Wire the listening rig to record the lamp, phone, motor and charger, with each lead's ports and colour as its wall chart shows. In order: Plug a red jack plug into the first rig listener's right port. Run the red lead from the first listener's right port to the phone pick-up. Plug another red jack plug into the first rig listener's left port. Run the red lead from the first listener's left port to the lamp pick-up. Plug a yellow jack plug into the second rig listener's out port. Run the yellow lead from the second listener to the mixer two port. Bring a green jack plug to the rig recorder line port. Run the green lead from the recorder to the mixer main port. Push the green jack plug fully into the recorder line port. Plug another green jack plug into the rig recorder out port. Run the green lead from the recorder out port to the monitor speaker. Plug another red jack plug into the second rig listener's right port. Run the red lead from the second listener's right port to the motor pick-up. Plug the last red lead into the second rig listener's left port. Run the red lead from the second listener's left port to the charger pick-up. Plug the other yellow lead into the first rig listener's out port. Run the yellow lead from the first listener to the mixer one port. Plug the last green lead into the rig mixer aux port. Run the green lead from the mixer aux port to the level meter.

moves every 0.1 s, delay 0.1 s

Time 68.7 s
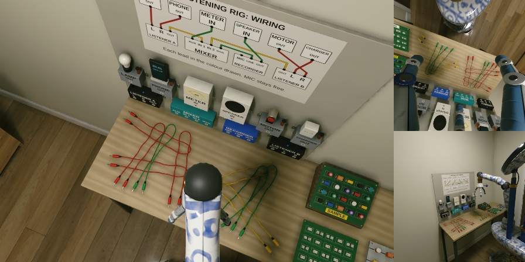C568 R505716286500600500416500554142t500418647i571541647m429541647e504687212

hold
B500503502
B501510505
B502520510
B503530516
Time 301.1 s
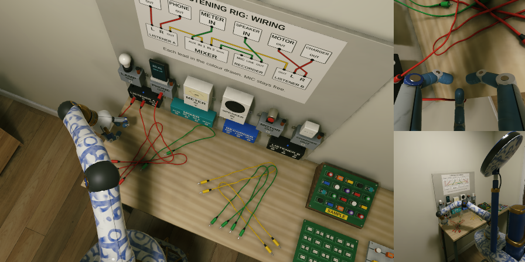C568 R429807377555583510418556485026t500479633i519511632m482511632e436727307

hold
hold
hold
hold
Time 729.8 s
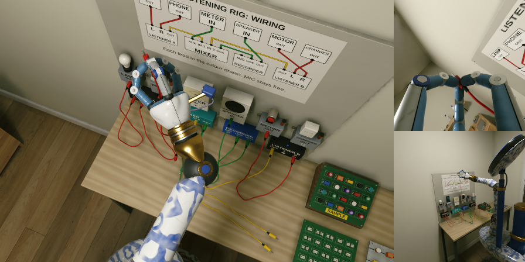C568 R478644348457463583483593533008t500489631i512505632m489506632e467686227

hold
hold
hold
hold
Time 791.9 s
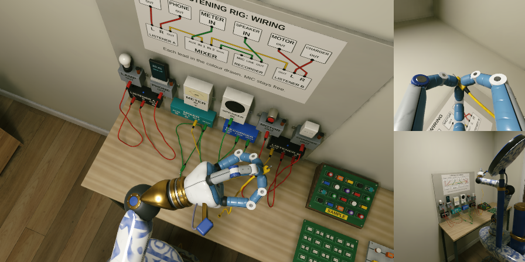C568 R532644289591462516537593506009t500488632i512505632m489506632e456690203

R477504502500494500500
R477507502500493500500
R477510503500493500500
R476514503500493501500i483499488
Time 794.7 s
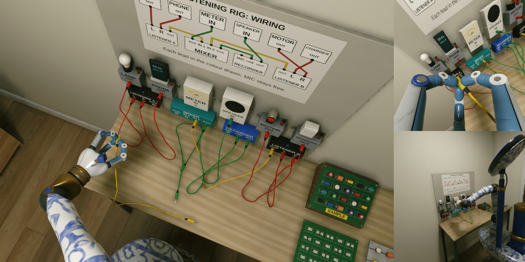C568 R444739342556531577527581447009t500488632i512505632m489506632e459687234

R507548537488505503500
R510548537489504503500
R511547537490504503500
R512547538491504504500
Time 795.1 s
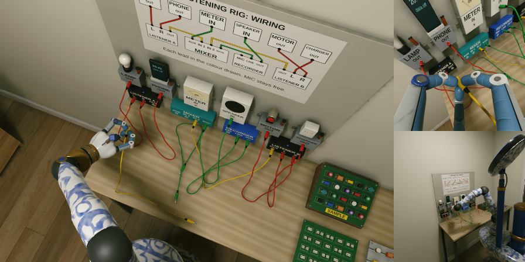C568 R447761358560547565519570432009t500488632i512505632m489506632e455693258

R512546539493503505500
R513542538495502505500
R514537537496502504500
R513531533498502503500
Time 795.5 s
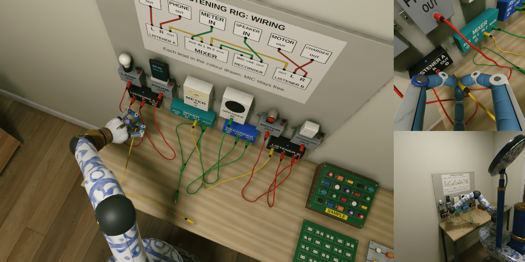C568 R453782374561557555511563423009t500488632i512505632m489506632e453704278

R512524528499501503500
R510517523
R509512519
R507509515501500501500
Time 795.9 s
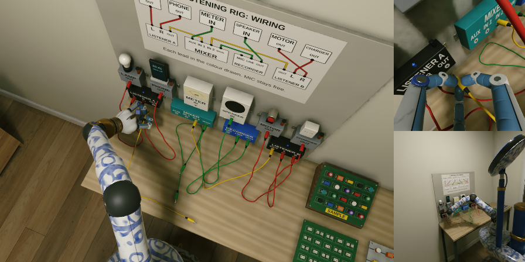C568 R457793385560560553507561421009t500488632i512505632m489506632e454714289

Rt500509494i485493490m515492490
R501500502
hold
hold
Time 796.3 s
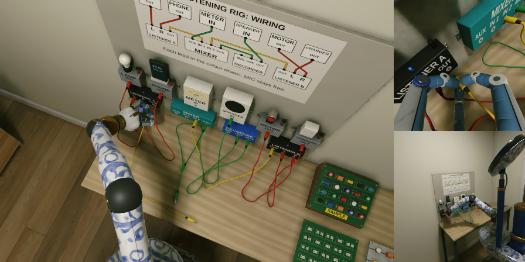C568 R458794388560561553506562422006t500492629i512504633m489506633e454717292

Rt500504498i485494489m514492489
Rt500502500i487495491m513493491
R500499500t500501501i488496492m512494492
Ri489496492m511495492
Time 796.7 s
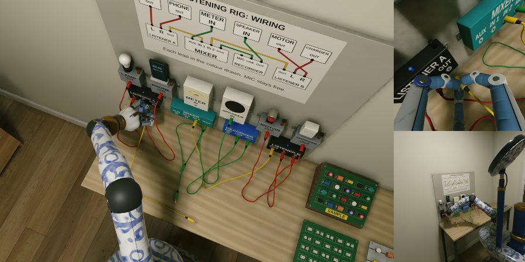C568 R458794388559561553507562422005t500493628i512504633m489505633e455717292

R500499500t500500501i490497493m510496493
Rt500499502i491498494m509496494
Ri492498495m508497495
Rt500499502i492499495m507497495
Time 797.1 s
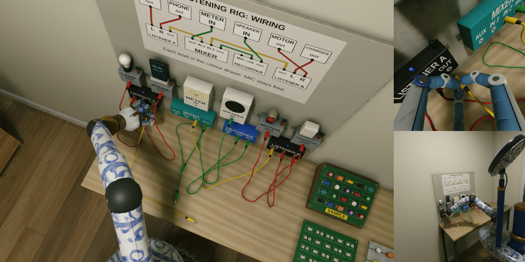C568 R458794388559561553507562422005t500493628i512504633m489505634e455717292

Rt500499502i493499496m507498496
R500499501502501499500t500499502m506498496
R501500503505505498500t500498502i494500497m506498497
R502500505507507497500m505499497
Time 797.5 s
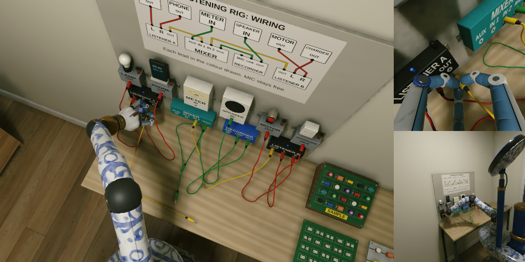C568 R458794389561559553506564423006t500492630i512504634m489505634e454717292

Ri495500497
Rt500499501i496500498m504499498
hold
Rt500499501i496501498
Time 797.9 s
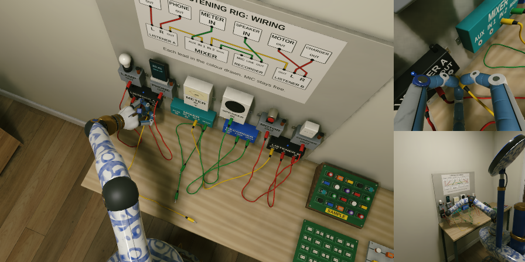C568 R459794390565555553504567426007t500490631i512504634m489505634e452720293

hold
Rm503499498
R501501500i497501499m502500499
hold
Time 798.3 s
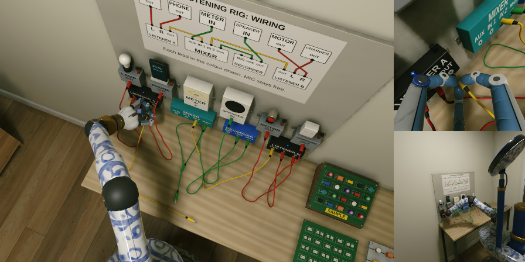C568 R459794390565555553504567426008t500489632i512505634m488505634e452720293

Ri497501498m503500498
Ri496501498m504500498
hold
Ri495500497m504500497
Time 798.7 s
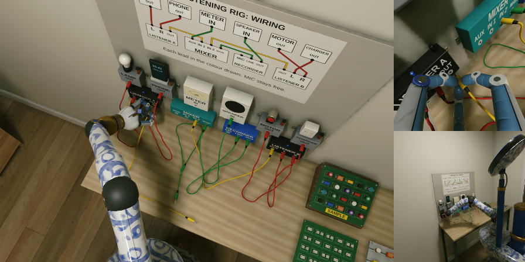C568 R459794390565555553504567426009t500489632i512506634m488506634e452720293

Rm505500497
R500500501498498501500i495499497
R501499502491491503500m506500497
R502499502488487504500i494499497
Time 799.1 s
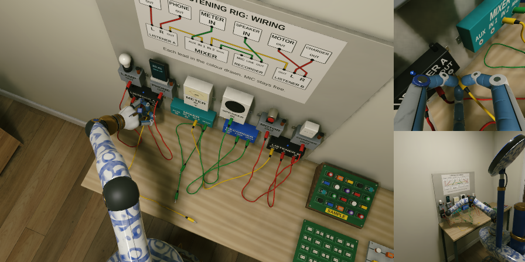C568 R459794390562557553505565424009t500489632i511506633m488506633e452720293

R502499503493492503500m507500497
R501499504
R501499504i493499496
R502499503500500500500m508499496
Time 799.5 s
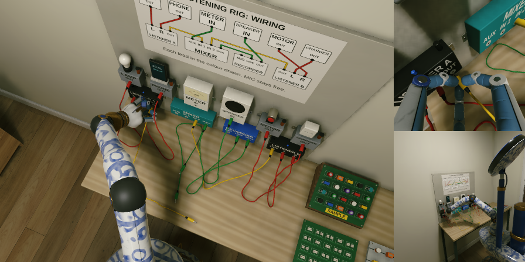C568 R459794392555564553511558419009t500489632i512506633m488506633e457718292

Ri492498496
R500500500
Rm509498496
Rm509498495
R500500500502499499500i491498495
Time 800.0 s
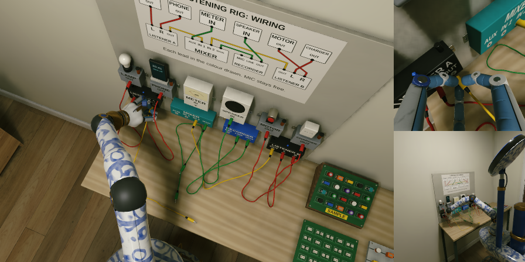C568 R460794392555564553511558419009t500489632i511506634m489506634e457718293

R500499500507495497500
R499498500509493496500i490498494m510498494
R499498501506496498500
R501499503502499499500
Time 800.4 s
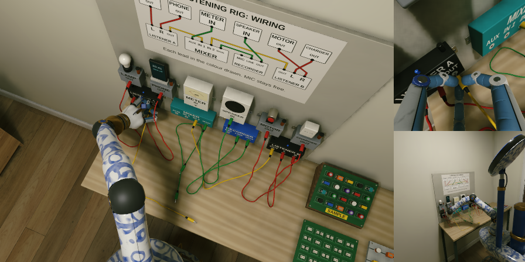C568 R460794392554558562518564425009t500489632i512506634m489506634e456716291

R501498503i489497493
R500498503m511497493
R501500502i489496493
R502502502i488496492
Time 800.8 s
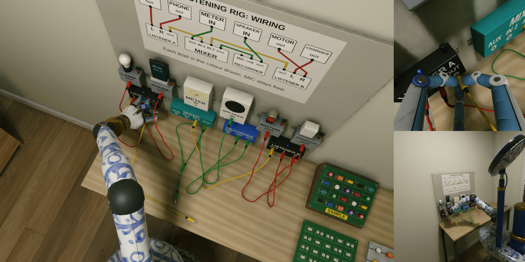C568 R460793393554556563519565426009t500489632i512507634m489507634e456716291

Rm512497492
R501500502
R501499502i487496492
Rm513497492
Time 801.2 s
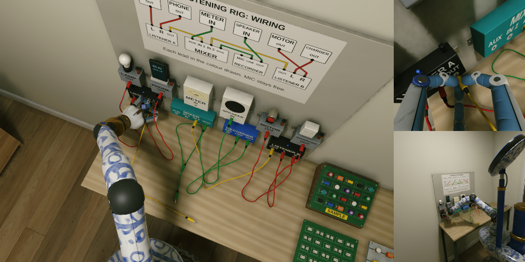C568 R460794393554556563519565426009t500489632i512506634m488506633e456716291

Ri487496491
Ri486495491m513497491
Rm514497491
R501498501500498501500
R501498500499497502500i485495490
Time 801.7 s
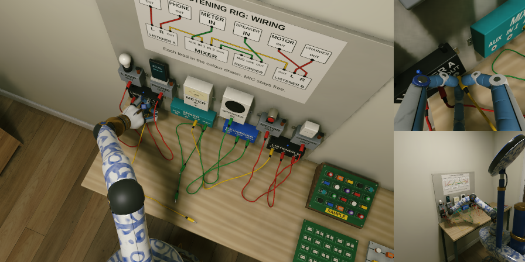C568 R460794393554556563519565426009t500489632i512506633m489506633e456716291

R502499501m515497490
R501501502
R499500503
R499499504i484496490m515496490
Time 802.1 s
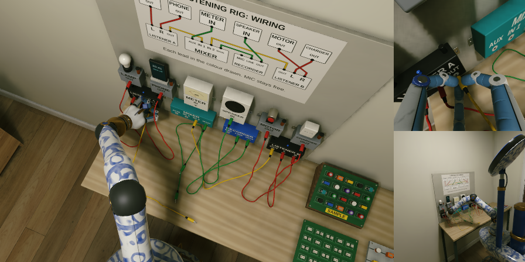C568 R460794393551558564520564426008t500489632i512506633m489506633e458715290

R499497503i484495489
R501497502m516496490
R502498501m516496489
R503500501i483495488
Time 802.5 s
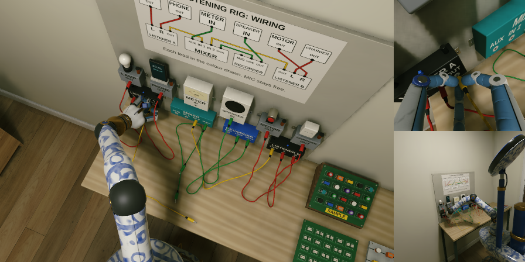C568 R460793393551558564520564426008t500489632i511506633m489506633e458715290

R502500502m517496489
R501500503
R500500503
Ri482495487m517495488
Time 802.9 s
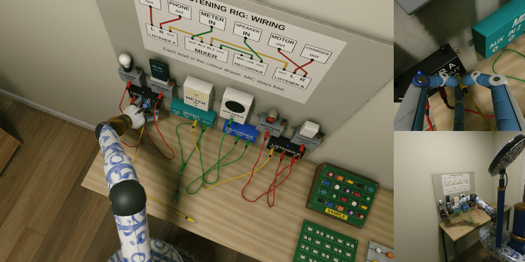C568 R460793393551558564520564426008t500489632i512506633m489506633e458715290

hold
Rm518495488
R501501502501501500500i481495487
R501503501505504499500
R500503500508506498500
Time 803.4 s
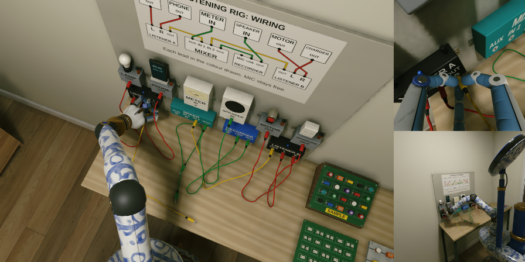C568 R460793393552557564519565426008t500489632i511506633m489506633e457715290

R500502500507503498500m519495487
R501502501505500499500i480496486
R502501502i480497486m519496487
R502501503
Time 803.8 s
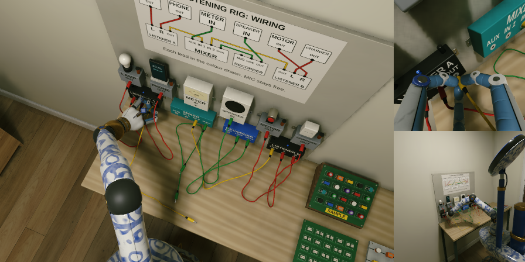C568 R460794393555550567518571432008t500489632i512505633m489505633e455716291

R501501504
R501500504i479497486m520496487
R501499503
R501498501
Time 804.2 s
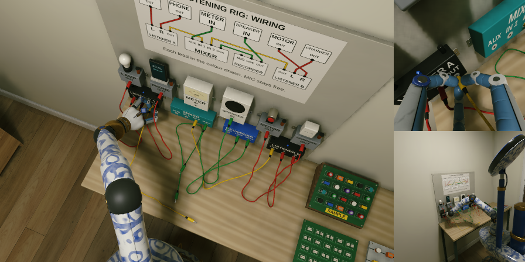C568 R460794394555549567518571432008t500489632i511505633m489505633e454717291

R502499501i479497485m520496486
R503500501
R502500501
R501500502i478497484m521496485
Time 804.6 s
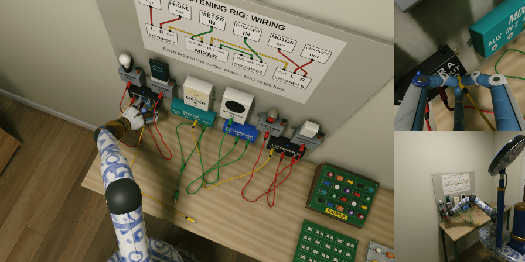C568 R460794394555549567518571432008t500489632i511505633m489506633e455716291

hold
hold
Rt500496501i481499485m518498486
Rt500495500i483500485m516498486
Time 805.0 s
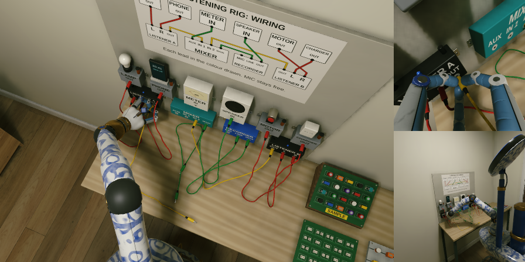C568 R460794394555549567518571432008t500489632i511506633m489506633e455717291

Rm516499486
Rt500496501i484501486m516499487
Rm515499488
Rt500495502m515499488
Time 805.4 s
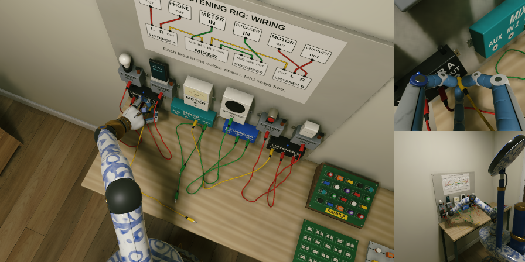C568 R461794394555549567518572433010t500487631i511507631m488507631e455717291

R501500500502500499500t500493503i487501489m513500490
R501500499508498498500t500492503m513501490
R500501499515496499500t500492503i488501491
R500501498518495502500i489500492m512500492
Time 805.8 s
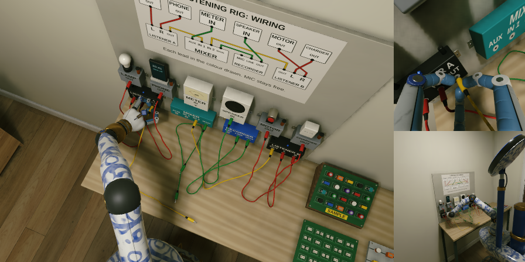C568 R461794394554542573521577440016t500482633i511509630m488509630e454716291

R500501498519494506500t500501500
R501500499521494510500t500503499i489499494m511498494
R501500499523495513500t500504499i490498494m510498494
R500501499522496515500t500502499i490498495
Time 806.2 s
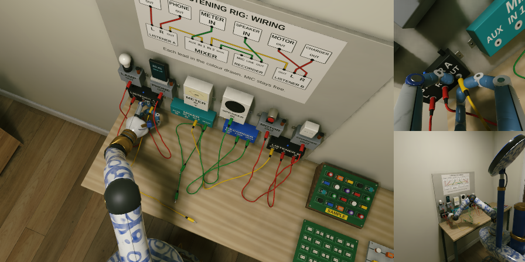C568 R461794394544523587516593468018t500481633i511511630m488510630e454716291

R500502499519497514500i491498495m509497495
R501502499514499511500i491498496
R501501499508499507500i492497496m508497496
R501500499504500503500i492497497m508496496
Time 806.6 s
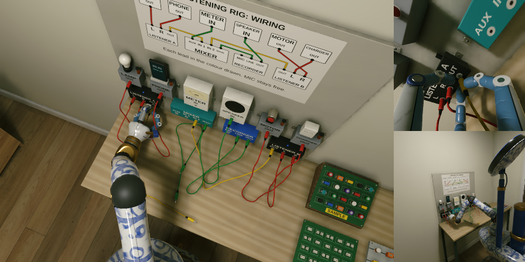C568 R460794393538508592499600492017t500482633i511511630m488510630e457721295

Ri493497497m507496497
Ri494497498m506496497
R501499500500500500500i495497498m506496497
Ri496497498m505496497
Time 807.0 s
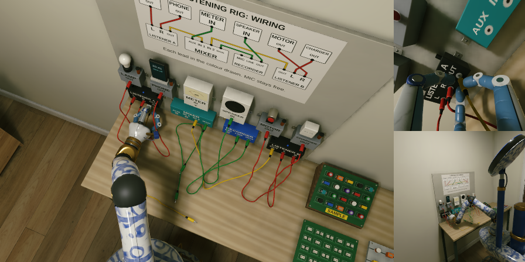C568 R460795393538507592497600494016t500482633i511510631m488509631e457722296

Rm505497498
Ri497498499m504497498
R500500499i497498499
R500501497t500503500i499499500m502498500
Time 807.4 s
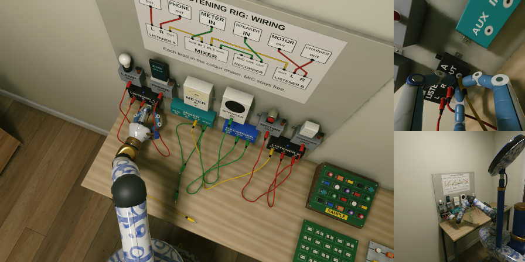C568 R460794393538507592498600494015t500482633i512508631m488508631e457722295

R500501497t500505500i501500501m499500501
Rt500505500i501501501m498501501
Rt500505500i501501501
Rt500503498i495497497m506497497
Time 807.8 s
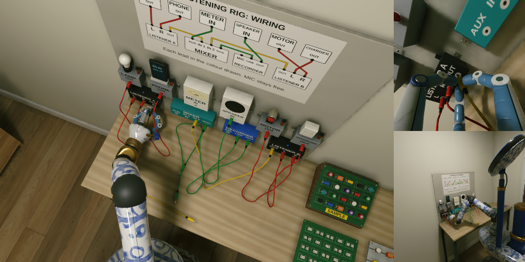C568 R460795392538507592497600494013t500487633i513508632m487508632e457722295

Rt500508493i486492490m514491490
Rt500513489i479488483m521487483
Rt500498502i502501503m497501503
Rt500498503i501501503m499501503
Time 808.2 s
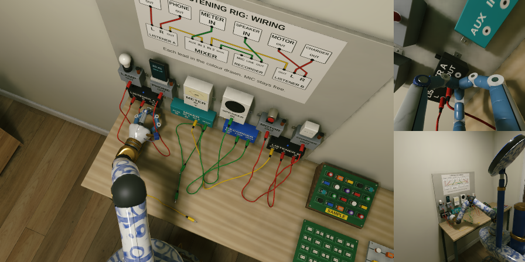C568 R460795392538507592497600494000t500493629i507503628m494503628e457722295

Rt500505498i492497496m507496495
R500500501t500500501i500501501m500500501
R502500505t500498502i501501502m498501502
R504499509m498501503
R505499511t500499501m498501502
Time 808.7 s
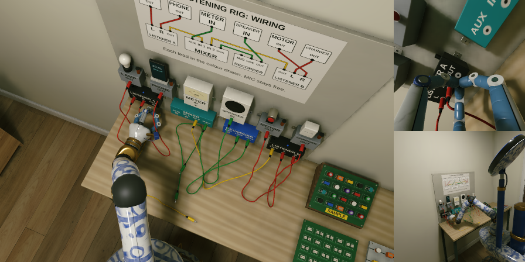C568 R461795393538507592497600494002t500491632i508504631m493505631e457722296

R505500511
R503500507
hold
R498500497m499499500
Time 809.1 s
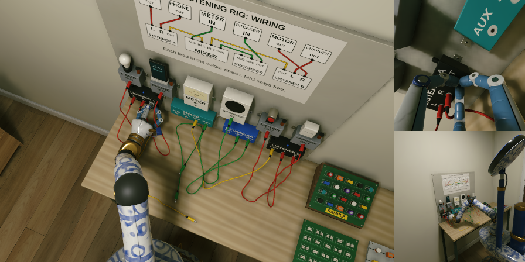C568 R462795397538507592497600494004t500490633i508504632m491506633e458723297

R497500493
R498499494
Rm500499500
hold
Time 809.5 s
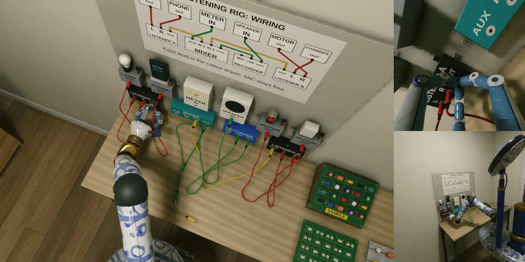C568 R462795395538507592498600494004t500490633i508504632m490505633e458723296

hold
Rt500495500i505503501m496502500
Rt500492500i508505500m491504499
Rm491505499
Rt500496500m492504499
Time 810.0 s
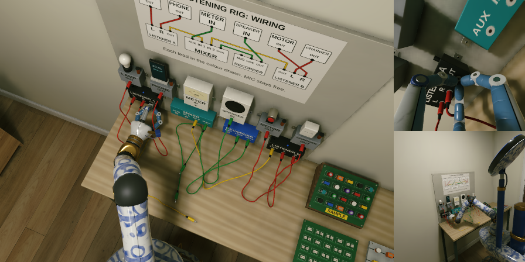C568 R462795395538507592497600494012t500486633i512507633m488507633e458723296

Rm495503500
hold
hold
Rm500500501
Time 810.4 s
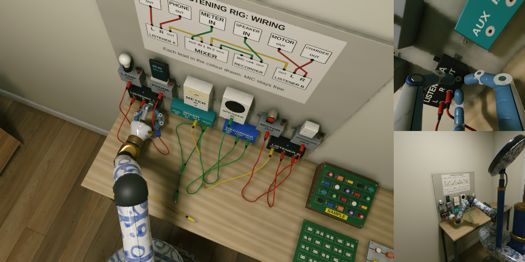C568 R462795395538507592497600494023t500482633i516509632m481510632e458723296

hold
Rm501500501
Rm501500501
R499500497t500497500i502501500m499501500
R497500492
R494498488t500498500
R492494483
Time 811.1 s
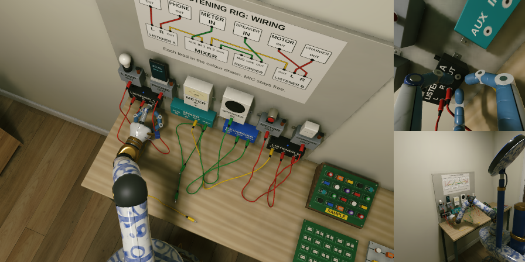C568 R461795392538507592497600494026t500479633i518510632m481511633e457722296

R492491480e493488489
R491491477
R489488474m501499500
R489484472
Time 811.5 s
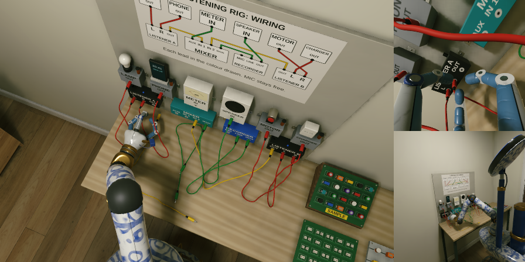C568 R457791383537507592497600494027t500479633i518510632m481511633e455717291

R488482470
R487481468
R487480468
R487481469
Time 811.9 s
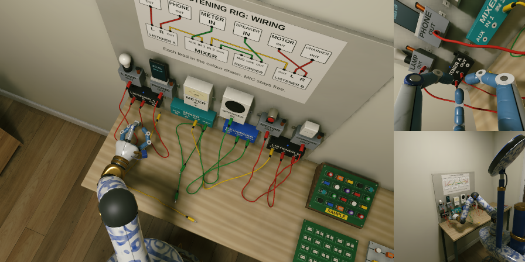C568 R451783369537507592497600494026t500479633i518510632m482511633e453709283

R490485475
R495492488
hold
hold
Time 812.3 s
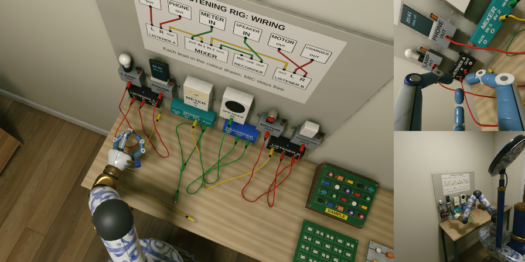C568 R448778361538507592497600494026t500479633i518510632m482511633e452703275

hold
hold
R509505488497502500500
R518510475493506501500
R524513466490510504500
